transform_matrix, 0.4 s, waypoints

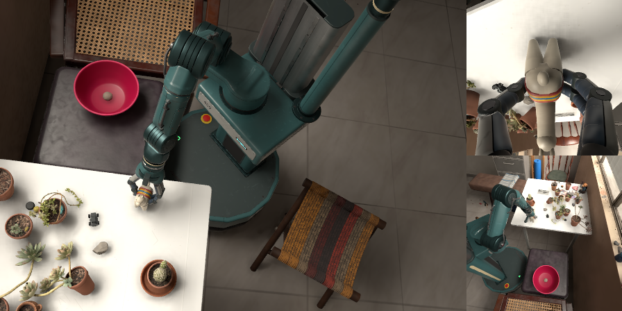R 453 47 776, 36 21 -91, -50 87 0, 33, tips 0 -23 122, 10 24 123, -10 24 123. Camera 716 344 2061, -39 -17 -91, -74 65 20
matrix: -0.786 -0.501 0.363 0.453 -0.455 0.865 0.210 0.047 -0.419 0.000 -0.908 0.776; gripper: 0.033; thumb: 0.000 -0.023 0.122; index: 0.010 0.024 0.123; middle: -0.010 0.024 0.123

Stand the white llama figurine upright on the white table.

matrix: -0.786 -0.500 0.365 0.454 -0.453 0.866 0.212 0.046 -0.422 0.001 -0.907 0.772; gripper: 0.018; thumb: 0.000 -0.007 0.116; index: 0.010 0.009 0.119; middle: -0.010 0.010 0.119
